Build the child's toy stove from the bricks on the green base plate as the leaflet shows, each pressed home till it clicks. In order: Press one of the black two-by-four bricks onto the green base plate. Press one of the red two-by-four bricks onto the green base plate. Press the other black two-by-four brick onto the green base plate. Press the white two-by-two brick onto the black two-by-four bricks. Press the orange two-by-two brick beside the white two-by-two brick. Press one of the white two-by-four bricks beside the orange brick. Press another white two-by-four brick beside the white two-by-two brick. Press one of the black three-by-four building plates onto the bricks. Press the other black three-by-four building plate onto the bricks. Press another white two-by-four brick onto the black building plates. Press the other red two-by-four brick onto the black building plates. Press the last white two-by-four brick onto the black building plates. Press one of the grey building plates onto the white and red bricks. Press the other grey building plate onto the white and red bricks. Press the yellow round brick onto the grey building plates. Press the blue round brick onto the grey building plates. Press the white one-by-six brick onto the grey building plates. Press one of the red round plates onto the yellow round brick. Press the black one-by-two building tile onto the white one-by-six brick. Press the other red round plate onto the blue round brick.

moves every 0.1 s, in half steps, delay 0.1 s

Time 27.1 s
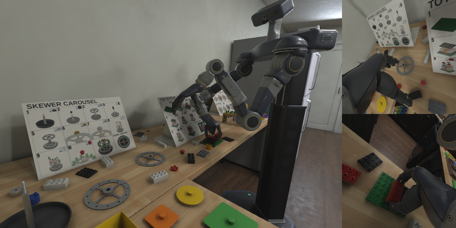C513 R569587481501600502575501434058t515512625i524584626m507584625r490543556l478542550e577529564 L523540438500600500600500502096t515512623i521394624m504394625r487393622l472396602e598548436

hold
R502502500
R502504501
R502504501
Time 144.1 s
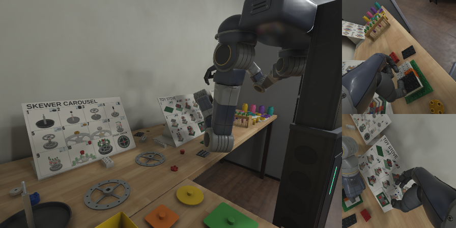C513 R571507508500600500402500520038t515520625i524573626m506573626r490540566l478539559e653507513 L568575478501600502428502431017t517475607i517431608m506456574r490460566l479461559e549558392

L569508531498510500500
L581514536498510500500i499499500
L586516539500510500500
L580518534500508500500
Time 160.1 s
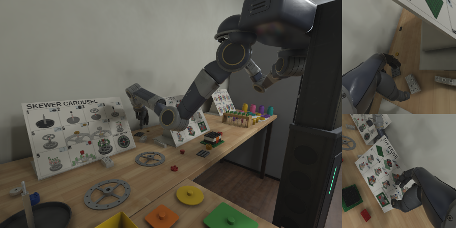C513 R570507508501600500402500520038t515520625i524573626m506573626r490540566l478539559e653507513 L464573482500600500488500401074t515497625i524409626m506408625r490460566l479461559e508541402

L500544498
L502520500
L502502500
hold
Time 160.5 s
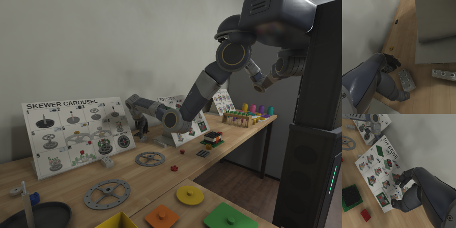C513 R570507508501600500402500520038t515520625i524573626m506573626r490540566l478539559e653507513 L464585482500600500488500401074t515497625i524409626m506408625r490460566l479461559e510543402

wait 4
L502498500
hold
hold
L501504498500498498500
L501510498
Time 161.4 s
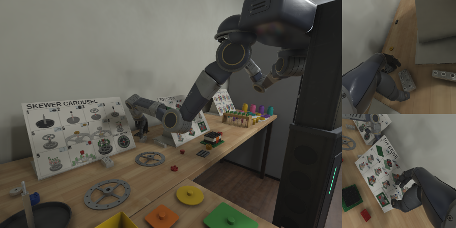C513 R570507508501600500402500520038t515520625i524573626m506573626r490540566l478539559e653507513 L464585482499600500488500401074t515497625i524409626m506408625r490460566l479461559e510543402

L502516500
L502520500
L501518498
L501514498
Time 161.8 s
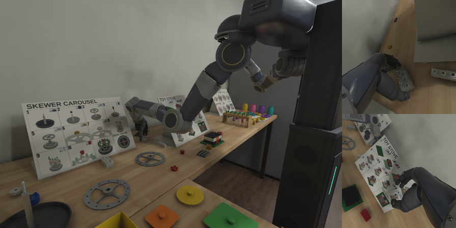C513 R570507508501600500402500520038t515520625i524573626m506573626r490540566l478539559e653507513 L464589482500600500489500401074t515497625i524409626m506408625r490460566l479461559e511543402

L502508500
hold
hold
Lt500497500i500503500m500504500
Lt500496500i500504500m500505500
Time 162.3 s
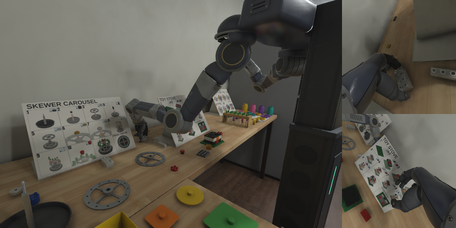C513 R570507508501600500402500520038t515520625i524573626m506573626r490540566l478539559e653507513 L464590482500600500489500401074t515497625i524409626m506409625r490460566l479461559e511543402

Lt500496500m500505500
Lt500496500i500504500m500505500
Lt500496500i500504500m500505500
Lt500496500i500504500m500505500
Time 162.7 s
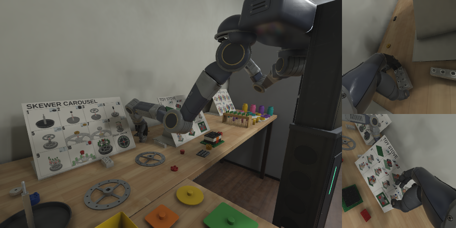C513 R570507508501600500402500520038t515520625i524573626m506573626r490540566l478539559e653507513 L464590482500600500489500401064t515493625i524414626m506415625r490460566l479461559e511543402

Lt500501500i500504500m501500500
Li500499500m500499500
L501498498t500488500i500504500m500506499r500500499l500500499
Lt501474497i499510499m499512498r500500497l500500497
Lt502465494i499517498m499517496l501500497
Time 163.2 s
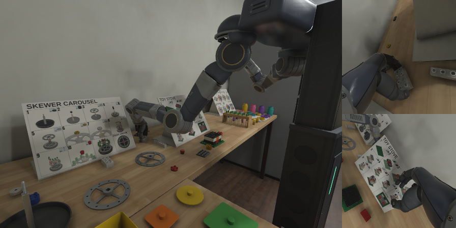C513 R570507508501600500402500520038t515520625i524573626m506573626r490540566l478539559e653507513 L464590482500600500489500401062t515492625i524416626m506416625r490460566l479461559e511543402

Lr500500497
Lt502467493i499519497m500519495r500500497l501499498
Lm500519496l500500498
Lr500500497l500500498
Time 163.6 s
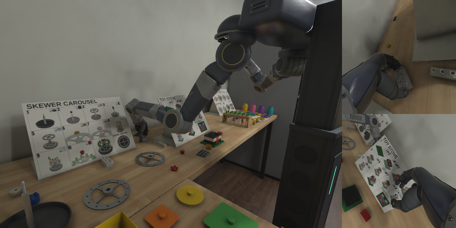C513 R570507508501600500402500520038t515520625i524573626m506573626r490540566l478539559e653507513 L464590482500600500489500401058t515490625i524417625m506417625r491460562l479461556e511544402

L502496500t502466493i498517498m499518496r500500497l500500498
L502480500
L501460498r500499498l500499498
L504436491
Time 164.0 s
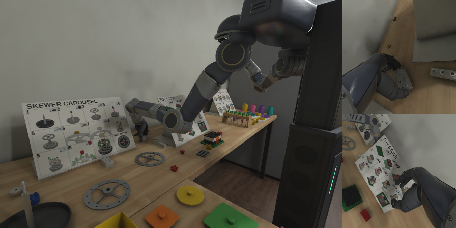C513 R570507508501600500402500520038t515520625i524573626m506573626r490540566l478539559e653507513 L464589482500600500489500401058t515490624i523418625m506418625r491460559l479460553e511543402

L506416484498498500500
L510406475498494500500r499499498l500499499
L515404468500494500500
L521406460500492498500
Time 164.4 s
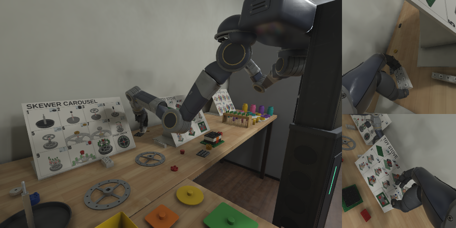C513 R570507508501600500402501520038t515520625i524573626m506573626r490540566l478539559e653507513 L465572479500600499491499400058t515490624i523418625m506418625r490459557l479459552e510543400

L526408455500490498500r500498499l500499499
L531410451500486498500e494498483
L539414449500484498500
L550422453500482498500
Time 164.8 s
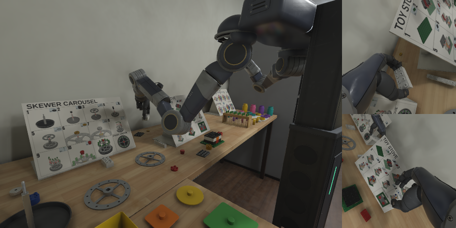C513 R570507508501600500402501520038t515520625i524573626m506573626r490540566l478539559e653507513 L470551469500600500499500400058t515490624i523418625m506418625r490457556l478458551e509543397

L560430459500478498500
L569446471498474499500
L577462486498470499500
L589478501500468498500
